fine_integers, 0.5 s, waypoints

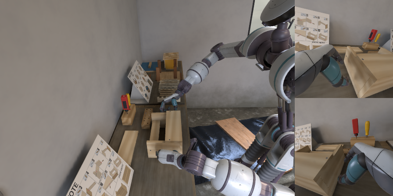R 588 -194 910, 5 68 -73, 100 1 8, 38, tips 21 18 153, 21 98 155, 8 54 93. L 587 196 908, 7 -68 -73, -100 0 -9, 38, tips 21 -18 153, 22 -98 155, 8 -54 93. Base. Camera 536 945 1704, 14 -86 -49, -99 -11 -9
58752,-19387,90968,-17713,-18366,-7787,3752,2098,1805,15331,2140,9808,15456,801,5386,9282,58693,19594,90821,17777,-18438,7967,3782,2111,-1797,15313,2166,-9824,15494,817,-5414,9284,0,0,0

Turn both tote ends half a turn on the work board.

58326,-17555,91047,-17716,-18390,-7778,3772,2142,1776,15338,2153,9857,15466,796,5389,9297,58611,16814,90890,17687,-18502,7936,3765,2113,-1774,15312,2164,-9845,15495,863,-5414,9295,-2,-1,-2
